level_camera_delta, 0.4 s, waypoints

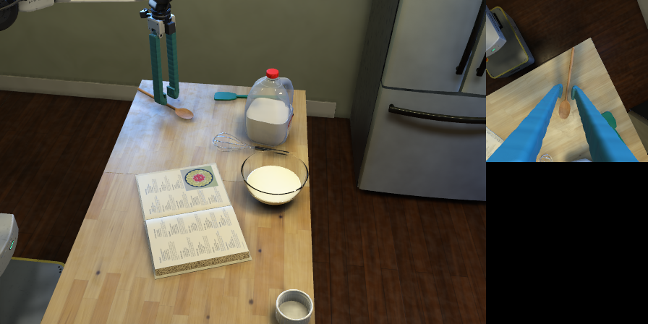R -247 1075 1680, 0 100 0, 64 0 77, 33. Camera 1128, 2 64 77, 100 -3 0

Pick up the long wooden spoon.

R507509495500502500500
